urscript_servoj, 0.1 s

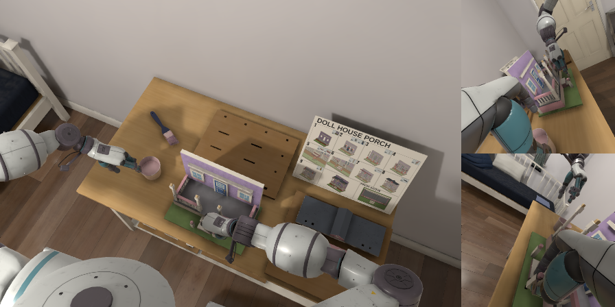R joints 79 53 -108 129 45 -34 17, 395 -33 72, 1 4 -100, 27 96 5, 0, tips 21 44 153, 24 71 155, 9 56 78. L joints 98 83 -114 110 139 -42 -85, 490 348 174, 6 -25 -97, -22 94 -26, 46, tips 21 -12 153, 21 -103 154, 9 -54 93. Torso joints 554. Base. Camera 79 -208 1441, 42 15 -89, 32 -95 0
servoj([1.3740, 0.9167, -1.8849, 2.2534, 0.7868, -0.5925, 0.2923]) # right
rq_move(255) # right
set_thumb([0.021, 0.044, 0.153]) # right
set_index([0.024, 0.071, 0.155]) # right
set_middle([0.009, 0.056, 0.078]) # right
servoj([1.7023, 1.4516, -1.9821, 1.9259, 2.4318, -0.7317, -1.4885]) # left
rq_move(157) # left
set_thumb([0.021, -0.012, 0.153]) # left
set_index([0.021, -0.103, 0.154]) # left
set_middle([0.009, -0.054, 0.093]) # left
set_torso([0.554])
set_base([0.000, 0.000, 0.0000])

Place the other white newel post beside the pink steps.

servoj([1.3660, 0.9176, -1.8870, 2.2470, 0.7794, -0.5772, 0.2825]) # right
set_thumb([0.024, 0.059, 0.148]) # right
set_index([0.027, 0.056, 0.149]) # right
set_middle([0.009, 0.055, 0.079]) # right
rq_move(156) # left
set_index([0.021, -0.104, 0.154]) # left
set_middle([0.009, -0.054, 0.092]) # left
set_base([0.000, 0.000, 0.0001])
